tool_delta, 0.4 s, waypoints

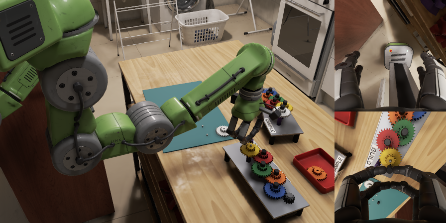R 202 628 690, 0 100 0, -68 0 -74, 9, tips 19 -14 131, 18 12 130, -18 6 130, -18 -6 130. L -365 656 902, 0 100 0, 90 0 -44, 126, tips 18 74 147, 18 -74 147, -18 -74 147, -18 74 147. Base. Camera 762, -2 61 79, 100 4 0

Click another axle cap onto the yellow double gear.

R502500500500501500491t500504498i500494497m500495497r500505497 L500500500 B500500500
